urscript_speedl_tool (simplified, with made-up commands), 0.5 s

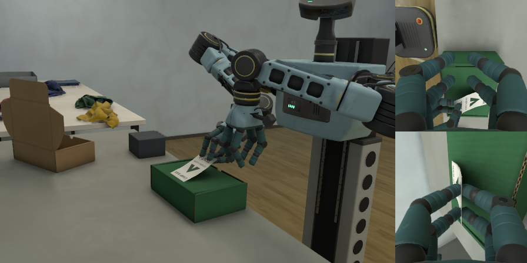R 37 311 964, -70 56 -43, 47 83 30, 0, tips 19 -6 130, 19 6 130, -19 5 130, -19 -6 130. L 112 265 818, -1 100 6, -85 2 -52, 16, tips 19 16 131, 19 -16 131, -19 -16 131, -19 16 131. Base. Camera 1210, 1 24 97, 100 -2 0

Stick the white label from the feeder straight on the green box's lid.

right: speedl(in_tool([0.001, 0.024, 0.007, -0.12, -0.01, -0.01]), a=5)
right: rq_move(255)
right: set_thumb([0.000, 0.000, 0.000])
right: set_index([0.000, 0.000, 0.000])
right: set_middle([0.000, 0.000, 0.000])
right: set_ring([0.000, 0.000, 0.000])
left: speedl(in_tool([-0.171, 0.064, 0.065, -0.01, 0.02, 0.00]), a=5)
left: rq_move(219)
left: set_thumb([0.000, 0.000, 0.000])
left: set_index([0.000, 0.000, 0.000])
left: set_middle([0.000, 0.000, 0.000])
left: set_ring([0.000, 0.000, 0.000])
set_base([0.000, 0.000, 0.000])
